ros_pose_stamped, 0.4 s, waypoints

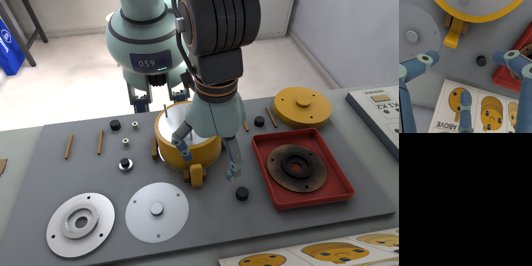R 605 117 143, 1 1 -100, 15 99 1, 82, tips 0 -49 146, 43 25 146, -42 24 146. Base. Camera 881 52 518, -66 9 -74, 16 99 -2
pose: {position: {x: 0.6050, y: 0.1170, z: 0.1427}, orientation: {x: 0.075, y: 0.997, z: 0.003, w: 0.004}}
gripper: {position: 0.0819}
thumb: {thumb_x: 0.0000, thumb_y: -0.0490, thumb_z: 0.1465}
index: {index_x: 0.0425, index_y: 0.0247, index_z: 0.1465}
middle: {middle_x: -0.0422, middle_y: 0.0242, middle_z: 0.1465}
base: {forward: 0.0000, left: 0.0000, turn_left: 0.000}

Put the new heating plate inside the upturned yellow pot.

pose: {position: {x: 0.6213, y: -0.0450, z: 0.1257}, orientation: {x: 0.233, y: 0.972, z: 0.002, w: 0.003}}
gripper: {position: 0.0824}
thumb: {thumb_x: 0.0000, thumb_y: -0.0494, thumb_z: 0.1465}
index: {index_x: 0.0425, index_y: 0.0245, index_z: 0.1464}
middle: {middle_x: -0.0428, middle_y: 0.0245, middle_z: 0.1465}
base: {forward: -0.0001, left: 0.0001, turn_left: 0.000}
